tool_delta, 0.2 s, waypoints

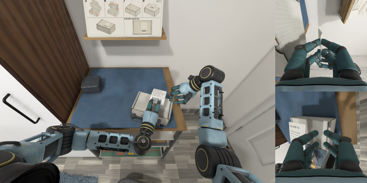R 198 496 395, -43 88 18, 84 47 -27, 12, tips 18 -14 131, 19 14 131, -19 14 131, -19 -14 131. L 91 482 356, 33 1 94, 0 -100 1, 0, tips 19 5 130, 19 -5 130, -19 -4 131, -19 5 130. Base. Head 14 48. Camera 647, 0 74 67, 100 0 0

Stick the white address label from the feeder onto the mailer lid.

R500501500500500499499t500499500i500501500m500501500r500499500 L501478502527500500500t500474483i500537466m500540464r500462467 B500500500
